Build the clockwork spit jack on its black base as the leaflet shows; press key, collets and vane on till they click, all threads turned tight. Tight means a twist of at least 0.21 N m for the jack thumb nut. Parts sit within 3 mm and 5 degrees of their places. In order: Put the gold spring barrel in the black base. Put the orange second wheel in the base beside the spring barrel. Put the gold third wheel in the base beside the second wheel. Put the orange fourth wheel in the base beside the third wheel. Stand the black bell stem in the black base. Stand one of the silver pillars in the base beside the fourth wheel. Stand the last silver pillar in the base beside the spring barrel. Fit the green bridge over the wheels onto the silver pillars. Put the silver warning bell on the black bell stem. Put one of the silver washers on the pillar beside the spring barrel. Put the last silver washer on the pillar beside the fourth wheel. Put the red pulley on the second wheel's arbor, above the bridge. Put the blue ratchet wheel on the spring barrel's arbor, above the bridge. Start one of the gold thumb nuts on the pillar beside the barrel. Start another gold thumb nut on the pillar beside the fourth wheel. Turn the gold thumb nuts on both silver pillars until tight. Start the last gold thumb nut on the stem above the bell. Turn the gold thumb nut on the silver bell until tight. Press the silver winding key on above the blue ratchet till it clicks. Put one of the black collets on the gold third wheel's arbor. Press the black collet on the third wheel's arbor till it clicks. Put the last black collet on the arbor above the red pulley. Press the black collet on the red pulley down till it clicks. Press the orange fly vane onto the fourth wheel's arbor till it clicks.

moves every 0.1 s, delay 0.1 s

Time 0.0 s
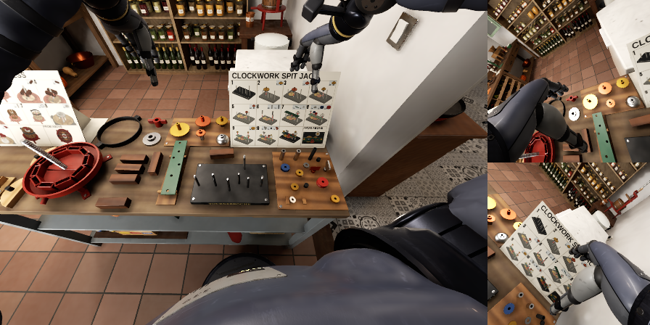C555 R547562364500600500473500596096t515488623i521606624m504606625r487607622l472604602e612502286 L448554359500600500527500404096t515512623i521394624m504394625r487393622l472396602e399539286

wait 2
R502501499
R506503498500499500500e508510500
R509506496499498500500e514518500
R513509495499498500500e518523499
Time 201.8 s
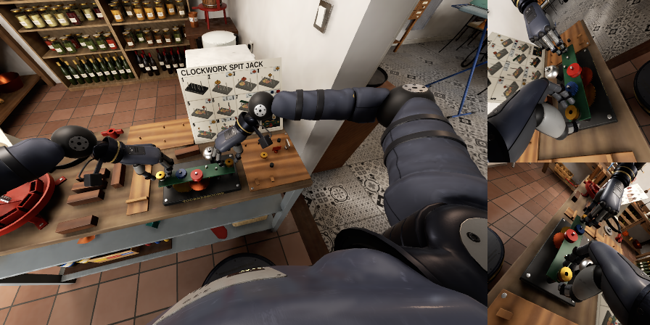C555 R492619334500600501404500471031t514524624i524569625m507570625r490539564l479539559e590561325 L435620321499600500412500452031t516476624i524430625m506430625r490460562l478460555e370555248

R500500500500460500500r500501502 L501500499500464500500r500500502e497509488
R500500500500459500500 L500500499500464500500r500500502e500523492
R500500500500458500500 L499501500500463500500l500500501e502529496
R500500500500454500500 L499500501500459500500l500500501e507535504
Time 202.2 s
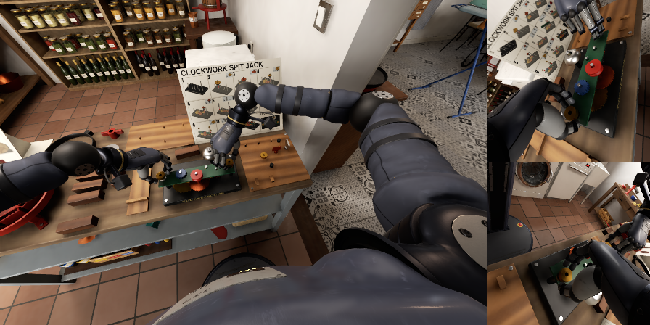C555 R492620334500600500437500422031t515524624i524569625m507570625r490540566l479539559e577565329 L436620321500600500448500415031t516476624i524430625m506430625r490460565l479461558e368558243

R500500500500448500500t500503500i500498500m500497500e451493508 L500499501500453500500t499498500i500502500m500502500
R500501500501445500500t500505500i500495500m500495500 L500500501500450500500t499496500i500505500m500504500
R500500500501445500500t500505500m500495500e454488503 L500499502500451501500
R500500501500462499500t501500500i500495500m500495500 L500500501500466501500t500496500i500505500m500504500
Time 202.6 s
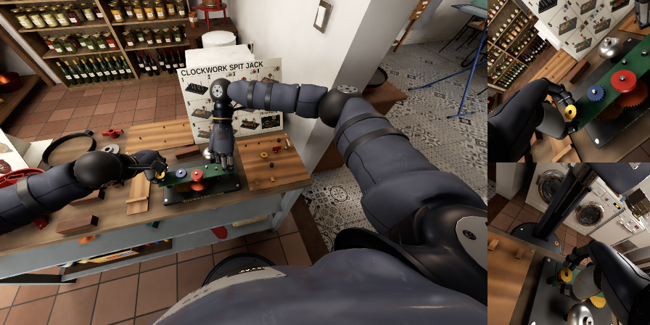C555 R492620334499600500507500400027t515526624i524567625m507568625r490541566l479539559e559563332 L436620321500600500512500401027t515474624i524432625m506432625r490460566l479461559e372570249

Rt500506498i500499499m500499499r500500499 Lt501498500i499501500m501500500
Rt501512497i499495498m500496498r500500497l500500497 L500500500500497501500t502491498i499503499m500503499r500500498l500499499
R501500500501500500500t501517495i499493497m499494497l501500497 L501500500t502485496i499506498m500505498r500500497l501500497
R501500500t501511497i499495498m500496498r500500497 Lt502483495i499507497m499507497
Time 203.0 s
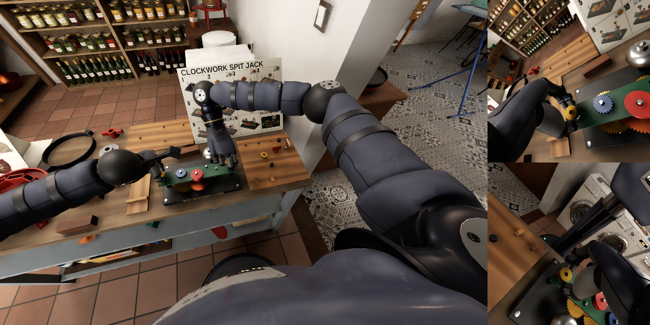C555 R491619334500600499539499408023t515527624i524566625m507565625r490541565l479539559e551561332 L435619321500600501541501409024t514474624i524435626m506434625r490460566l479461559e376574256

R501500500500501500500i499494499m500496499r500500497l501501498 L500500500500502500500t502482495i499508497m500508497r500500497l501500497
R501500500500519500500t501513497i499493499m500495499l501501498e512499501 L500500500500518500500i499508498r500500497l500500497
R501500500501541500500t501512497i499494499r500500497l500500498 L500500500499537500500m500507498
R501500500500552500500t501511497m500495498r500500497l500500498 L501500500500547500500r500500497l500500498
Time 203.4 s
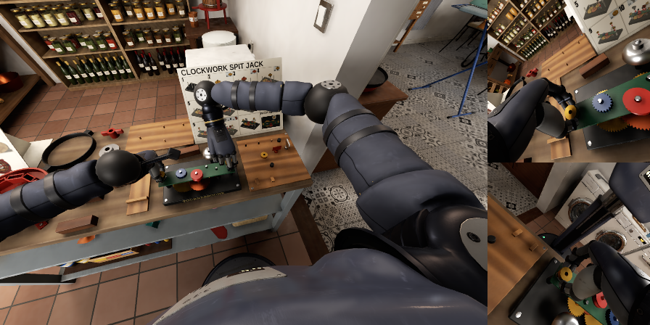C555 R492620334500600500521500402022t514528624i524566625m506565625r490541561l479540555e557561332 L436620321500600500524500403022t515472624i524435625m506436624r491460561l479461555e373571250

R501500500500553500500t502513497i499493498l500500498e547504496 L501500500500550500500e486480473
R500500500500549500500t503515496i499493498m500494497r500501497l500501498 L501500500500546499500t501483495m500506498r499499497l500499498e490473485
R500500500500544501500t504516496i499492498l500501498 L501500500500540499500e494470496
R500500500500541501500t504514496i499494498r500501498 L500500500501537500500
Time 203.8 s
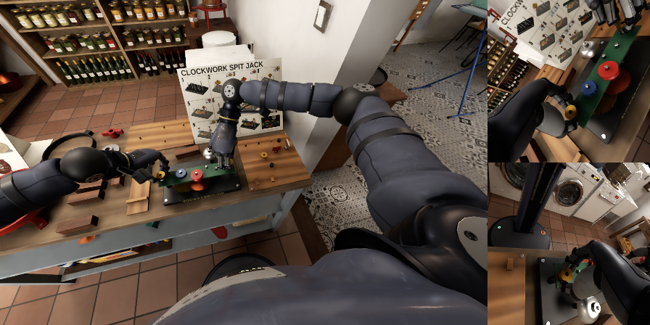C555 R492620334501600500456501410022t513528624i524565625m506565625r490541559l479540553e571562331 L435620321499600499463499407022t515472624i524436625m506436625r491460559l479461553e369564243

R500500499500540501500t503511498i499495499m500496499r500501498l500501499 L500500500501537500500
R500500499500540501500l500501499e530491491 L501500500500537499500r500499499l500499499
R500500500500540500500r499501499e526482492 L501500500500537499500e504498515
R500500500500538500500t503513496i499494498m499495498r499501499 L501500500500535500500
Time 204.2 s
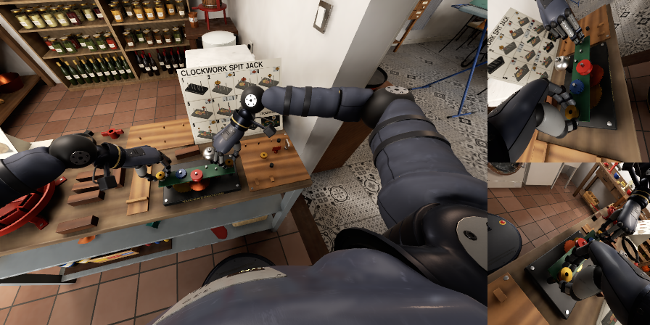C555 R492620334500600501412500452022t514528624i524565625m507565625r490542556l478542551e586560327 L435620321500600500420500440022t515472624i524436625m506436625r490459557l479460552e369559245

R500500500500536500500t503514496 L501500500500533500500
R500500500499535500500t503516496i499492498m500493498 L501500500500533500500t500483496r500499499l500499500
R500500499499535500500t503515496e509508495 L501500500500534500500e511505524
R499500499500536500500t503517496i498491498m500493498e508529494 L501500500500534500500
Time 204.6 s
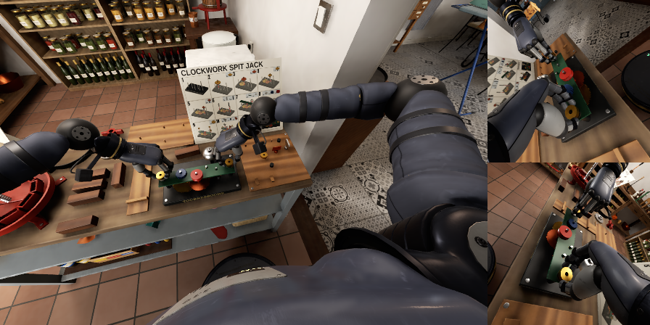C555 R492620334501600500400501504021t514528624i524565625m506565625r490543556l478542551e592554324 L435620321500600501401500485021t516472624i524435625m506436625r490458557l478459551e372560253

R500501500500538500500t504518495m500492497e500533496 L501500500500535501500t499483495r500499499
R500501500500543500500t505518495 L501500500500539501500
R500501500500547500500 L501500500500543500500e522500534
R500501500500551500500 L501500500499546500500
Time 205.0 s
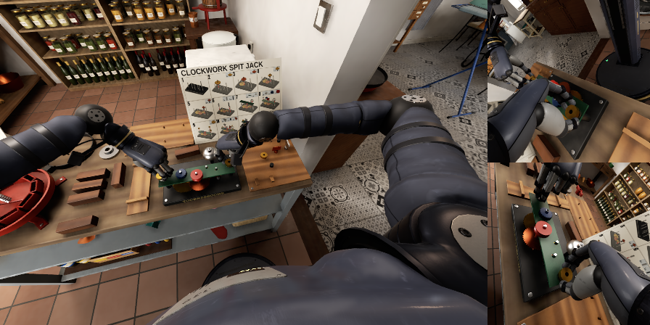C555 R492620334500600500418500557021t513528624i524564625m506565625r490543556l478542551e592565323 L435620322500600501407500537021t516472625i524435625m506436625r490457556l478458551e379562265

R500501500500554500500t505517495 L501500500500549501500t498484495m500505498
R499500500501542499500t502508498i499496499m500496499 L501500500500539501500t499492498i499504499m500503499
R499500500500521499500t499500500i500501500m500501500 L500500500500519501500t500501500i499500500m500500499
R500500500500492499500t500499500i500502500m500502500e506494500 L500500499500492501500t500502500i500499500m500498500e497497497
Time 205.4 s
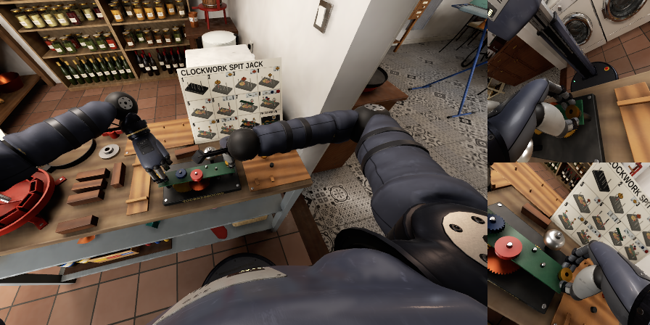C555 R492620334499600500474499597021t513528624i524564625m507564625r490543556l478542551e578573327 L435620321501600500448501586022t516472624i524435625m506436625r490457556l478458551e389561277

R500501500500464499500t501498500i500503500m500503500 L500500499500467501500t500503500i500498500m500497500
R501501500500450499500t501497500i500504500m500504500 L500500499500455501500t500504500i500497500m500496500
R501500500500449499500m500503500e536478490 L500500499499453500500i500497500m500497500e475501468
R501500500500452500500r500499502l500499502e524473494 L499500500500456500500t500502500r500501501l500501501
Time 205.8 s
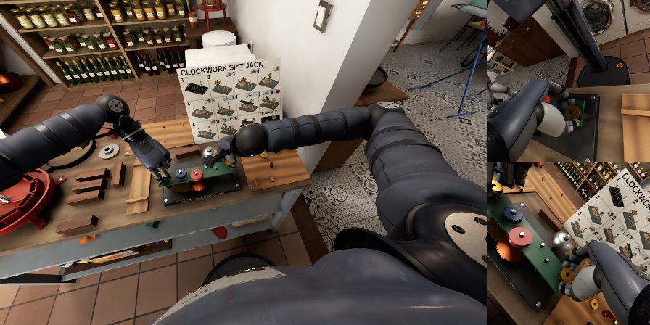C555 R491620334500600500439500579027t513525624i524567625m507568625r490543556l478542551e587569324 L436620321500600501421500562028t516475625i524432626m506432625r490457556l478458551e383562271

R500500501499457500500t501499500i500501500r500499503l500499503 L499500500500461500500r500501502l500500503
R500500501499461500500t501500500r500498507l501498506 L499500499500464499500r500502506l500501504
R501499502500463501500t501500500l500499504 L499500499500466499500t500499500r500501504l501503504
R501499502500463501500r500499503l500500502 L500500499500466500500l501502505e488494475
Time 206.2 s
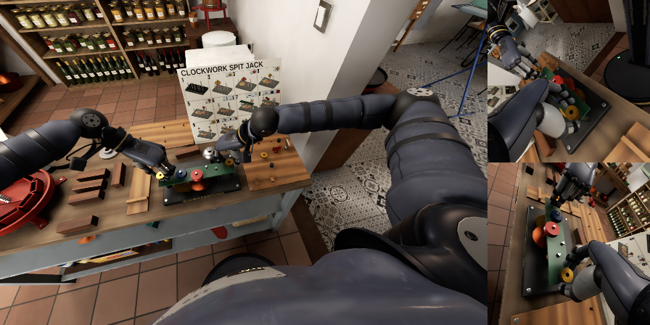C555 R492620334501600500402501519031t514523625i524569625m507570625r490541561l478540555e594559323 L435620321500600500400500500032t516477625i524430626m506431625r490459559l478459554e373561255

R500500501500463500500r500500502l500500502 L501500499500466500500r500502503
R499500500500462500500r500500502 L500500500501466500500t499500500r500502503
R499500499499461501500e480507508 L499500500500466500500r500501503l500500502
R500499499500461501500r500500502l501500501 L500500500500465500500r500500502
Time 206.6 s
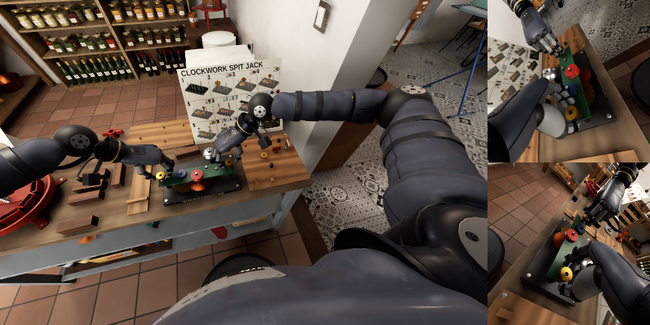C555 R492620334501600500404501471031t514523625i524569625m507570625r490540563l478540557e589560325 L435620321500600500410500457031t516476625i524430626m506431625r490461563l478461558e370559248

R500500500500461500500r500500502l501500501 L501500499500464500500e497502489
R500500500500461500500 L501500499500464500500r500499501e499514491
R500500500500460500500l500499501 L500500500500463500500r500499501e502525495
R500500500501456500500 L499500501500459500500r500499501e506534501
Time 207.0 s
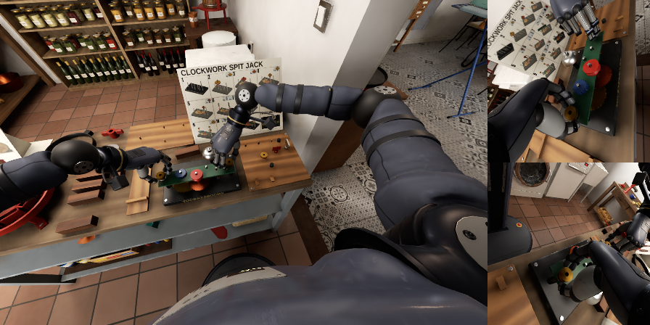C555 R492620334500600500436500423031t514523625i524570625m507570625r490540566l479540559e578563329 L436620321499600500444500417031t515476625i524430626m506431625r490461565l478461560e368560243

R499500500501450500500t501502500i500499500m500499500 L499500501500453500500t500499500i500502500e511536511
R500500500500445500500t501506500i500495500m500495500l501500500 L499500501500449500500t500494500i500506500m500504501
R500501500500444499500e452494502 L500500501501448500500
R500501500501459499500t500505500i500495500m500495500 L501500501501461501500t500495500i499505500m500504500
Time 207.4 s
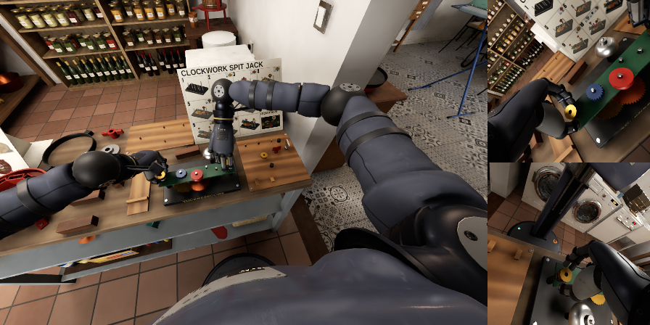C555 R492620334499600499503500400028t515525625i524568625m507568625r490540566l478539559e560563332 L435620321500600500507500400028t515475625i524432626m506431625r490460566l478461560e373573247

R500500500501481499500t500503499i500499500m500500499 L501499501500482501500t501496499i499502499m500501499
Rt499509497i499496498m500498498r500500498l500500499 L500500500t502489497i499504498m500504498r500500498l501500498
Rt500516495i499493497m499495497r500500497l500500497 Lt503483495i499507498m500506498r500500497
Rt500517495i499492498m499493498l501500497 Lt503482495i499508498m500507498l501499497
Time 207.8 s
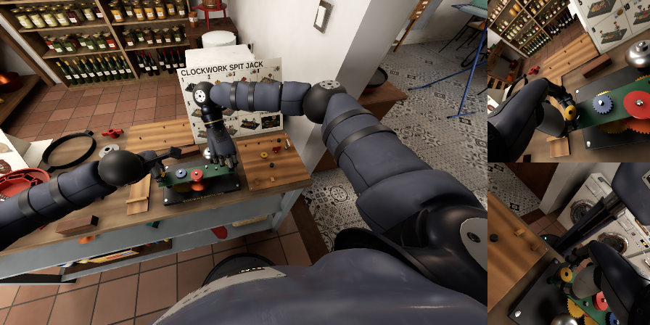C555 R492620334500600500539500408023t516527625i524566626m507566625r490540566l479539559e551561332 L436620321500600501541501409023t514473625i524436625m506434625r490460565l478461559e377578255

R500499500500514500500r500500497 L500500500500513500500t503482495i499509498r500500497
R501499500500536500500r500500497l501501498 L500500500499534500500r500500497l501500498
R501500500500551500500i499492498l500500498e542504499 L500500500499547500500l500500498
R500500499500554501500t503516496r500500497l500500498 L500500500500549500500r500500497l500500498
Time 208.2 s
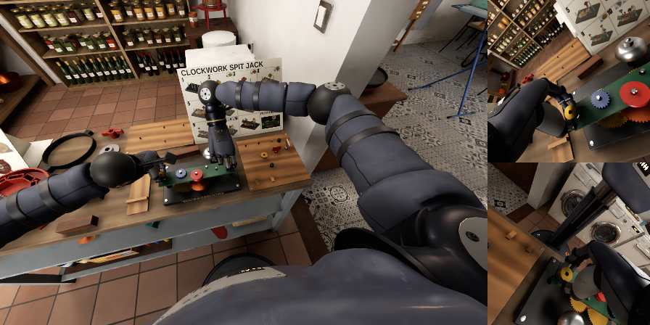C555 R492620334500600500516500401021t514529624i524565625m506565625r490540562l479539556e556562332 L436620321500600500519500402021t515472624i524436625m506436625r490460562l479460556e374575250

R500499500500551501500l500500498 L501500500501547500500e488475482
R500499500500546500500r500501497l500501498 L501500500501542499500t501482495r500499497l500499498e492469494
R500500500500542500500 L500499500500539499500
R500500500500541501500e534494491 L500499501500538499500
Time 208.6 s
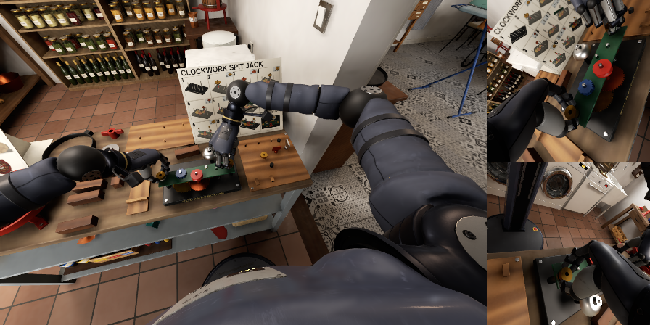C555 R492620334500600500444500417021t515529624i524565625m506564625r490540559l479540553e575563330 L436620321499600500453500412021t515472625i524437625m506436625r491460559l479460554e369565242

R500500500500542501500r500501498l500501498 L500500501500538499500t501483495r499499498l500499498
R500500500500541500500e526483492 L500500500500537500500
R500500500500538500500 L501500500500535500500t501484495i498507498r499499499
R500500500500536500500 L500500500500534500500t501485495m500505498r500498499
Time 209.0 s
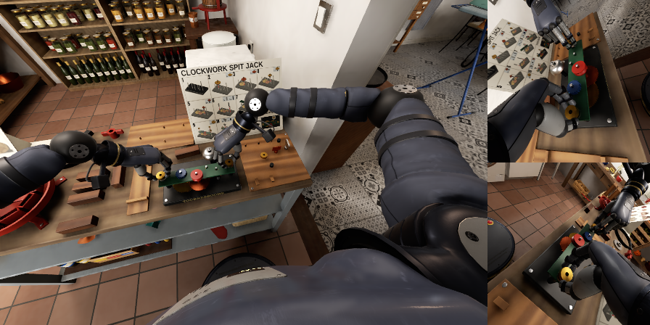C555 R492620334500600501406500465021t514529624i524565625m506564625r490541557l478541551e588559326 L435620321500600500413500450021t515472625i524436625m506436625r490458556l478458552e370563246

R500500500500535500500t503516495i498492497r500502499 L500500500500533500500t500485496m500504498e509503522
R499500499499536500500e509511495 L501500500500533500500t500484496m500505498
R499500499499537500500e506531494 L501500500500534500500t500483495i499509497
R500500500500538500500e499532496 L501500500500535501500t500482495m499506498
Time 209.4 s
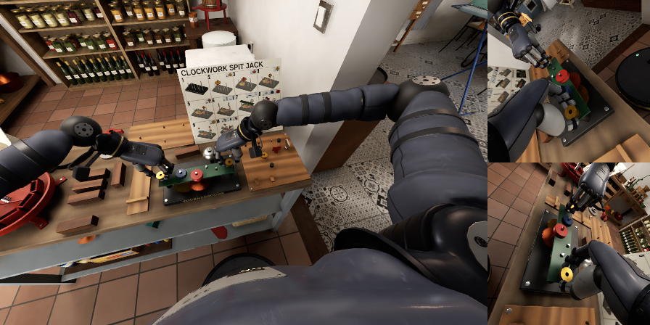C555 R492620334501600500401501516021t514528624i524564625m506564625r490543556l478541551e594557324 L435620321501600501400501496021t516472624i524436626m506435625r490457556l478458551e374565255

R500500501501542500500 L501500500500539501500
R499500501500547500500 L501500500500543501500
R499500501500551500500 L501500500499547501500
R500500501500554500500t504515496i499493498 L501500500499549501500t499483495e527496535
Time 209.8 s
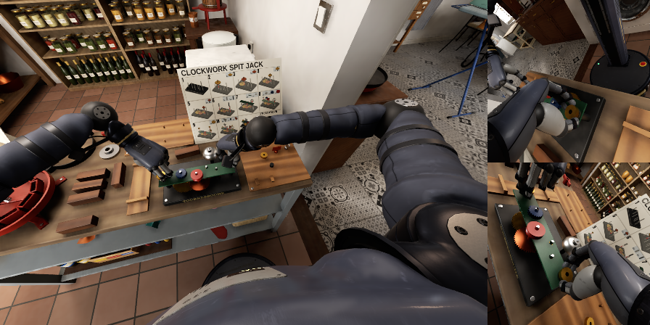C555 R492620334500600500429500570021t514529624i524564625m506564625r490543556l478541551e590568324 L435620321501600501414500551021t516472625i524436625m506436625r490457556l478458551e381566268

R500500501501542500500t502508498i499497499m500497499 L501500500499538501500t500492498i499504499m500502499
R500499501501521499500t499500500i500501500m500501500 L501500500500519501500t500501500i500499500m500499500
R500500501500492499500t500499500i500502500m500502500 L501500500500493501500t500502500i500499500m500498500
R500500500500465499500t500498500i500503500m500503500e531485494 L500500499500468501500t499503500i500498500m500497500
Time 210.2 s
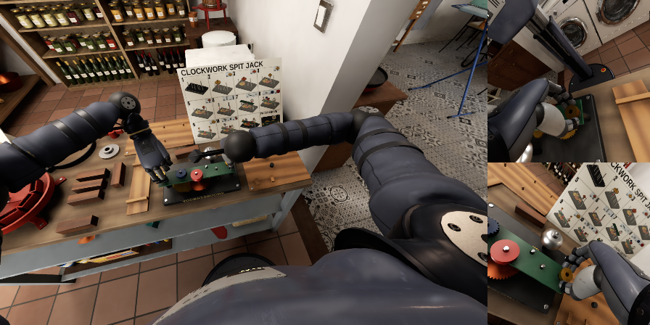C555 R492620334499600501478499598022t514527624i524565625m506565625r490543556l478541551e577574327 L436620321501600500450500586022t516472625i524435626m506435625r490457556l478458551e389565277

R501500500500451499500t501498500i500503500m500503500 L500500499499455500500t499504500i500497500m500496500
R501500500500449499500e536477491 L500500499499453500500t500503500m500497500e475501466
R501501500499451500500t500498500r500499501l500500501 L499500499500457500500
R500500501499456500500m500501500r500498504l500499503e515479497 L499499500500461500500i500499500r500502502l500501502
